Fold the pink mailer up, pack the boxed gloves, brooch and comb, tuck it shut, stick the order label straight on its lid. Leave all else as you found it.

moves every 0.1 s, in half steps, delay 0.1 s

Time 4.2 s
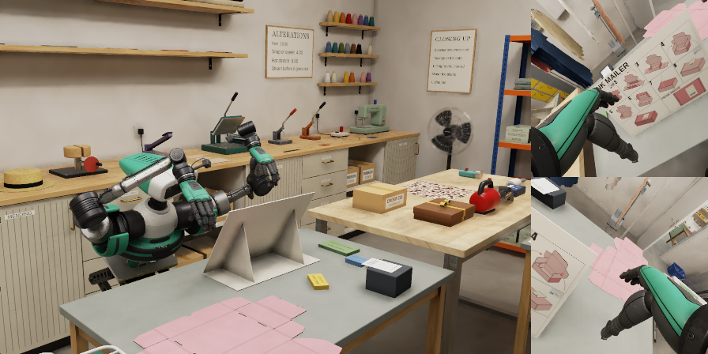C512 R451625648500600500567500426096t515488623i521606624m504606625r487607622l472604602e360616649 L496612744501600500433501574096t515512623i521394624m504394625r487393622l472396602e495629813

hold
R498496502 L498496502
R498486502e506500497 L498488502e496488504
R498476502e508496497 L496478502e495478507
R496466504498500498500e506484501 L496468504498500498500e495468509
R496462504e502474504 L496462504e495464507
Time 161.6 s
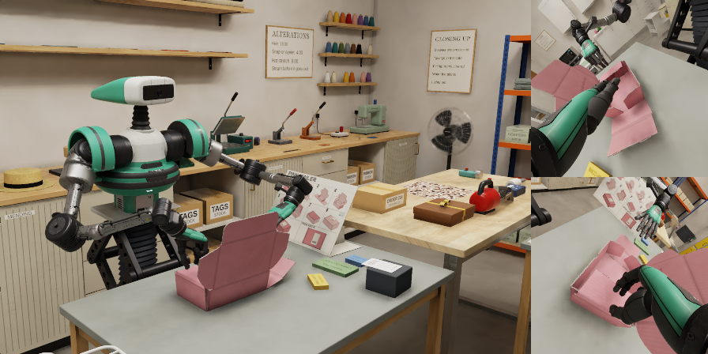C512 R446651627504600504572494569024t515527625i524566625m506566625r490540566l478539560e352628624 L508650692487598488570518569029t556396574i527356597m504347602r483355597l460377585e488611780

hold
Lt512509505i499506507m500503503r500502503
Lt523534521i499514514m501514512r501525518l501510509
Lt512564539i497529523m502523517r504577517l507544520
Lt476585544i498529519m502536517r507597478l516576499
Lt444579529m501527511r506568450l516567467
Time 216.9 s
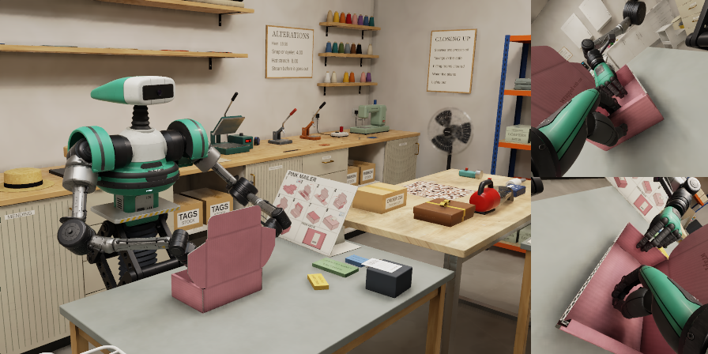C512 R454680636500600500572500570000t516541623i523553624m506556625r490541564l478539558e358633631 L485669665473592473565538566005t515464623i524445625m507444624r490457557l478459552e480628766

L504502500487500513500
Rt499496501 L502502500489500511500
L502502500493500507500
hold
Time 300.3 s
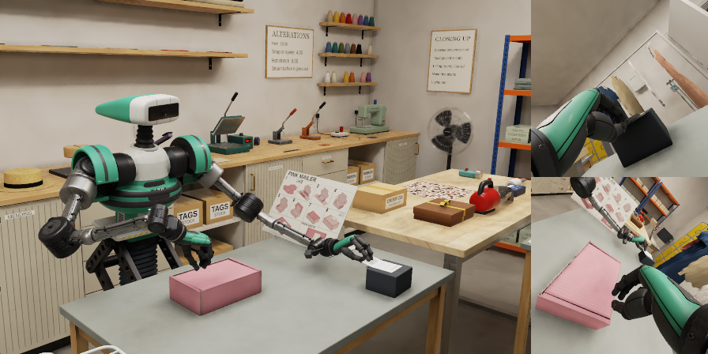C512 R454647612514598512577481561005t515537624i524557626m506557625r490540566l479539560e353627609 L592661671569541441468591526000t515461624i523449626m506449625r490460559l479461554e485641752

L498456500r500499498l500499498
L498446500
L500440500
L500440500t501491497r499499499l500499499
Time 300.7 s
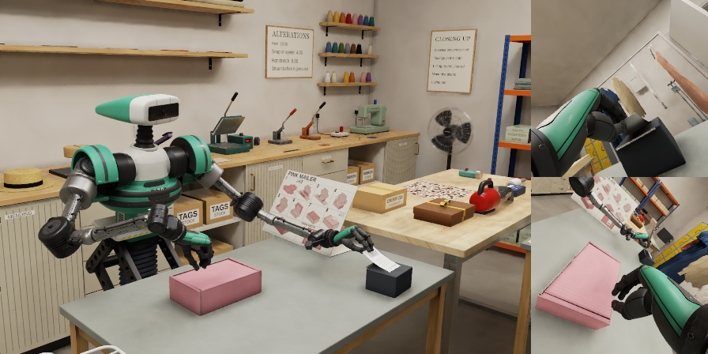C512 R454647613515598512577481561005t515537624i524557626m506557625r490540566l479539560e353626609 L591652671569541441468591527000t515460624i523449625m506449625r490459557l479460552e485642755

L500444500
L500462500
Li499505498r500498499l500499500
hold
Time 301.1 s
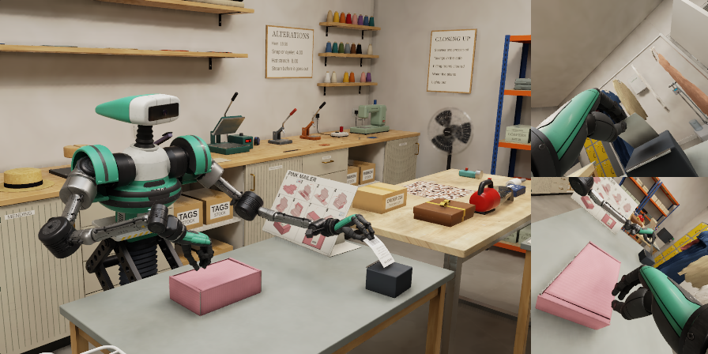C512 R454647612515598512577481561005t515537624i524557626m506557625r490540566l479539560e353626609 L591642671569541441468591527000t515460624i523449625m506449625r490458556l478459551e485641758

hold
hold
hold
L500498502
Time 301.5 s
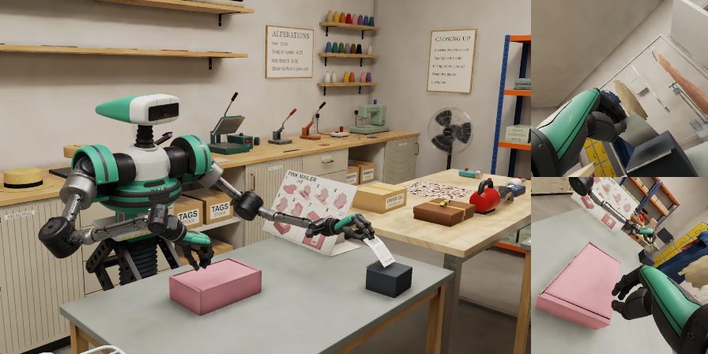C512 R454647612514598512577481561005t515537624i524557626m506557625r490540566l479539560e353626609 L592642671569541441468591527000t515460624i523449625m506449625r490457556l478458551e485641758

L500496502
hold
hold
hold
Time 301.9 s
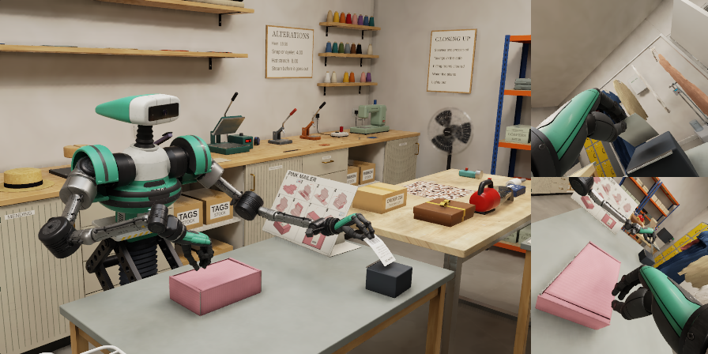C512 R454647612514598512577481561005t515537624i524557626m506557625r490540566l479539560e353626609 L592642671569541441468591527000t515460624i523449625m506449625r490457556l478458551e485641758

R500496500 L498496500
R500482502500500498500e507500511 L498480500e498486498
R500462502e512490519 L498462500e495464494
R498448502e514474523 L498444502498500498500e495448492
R496446500e514468519 L498446502e495446494
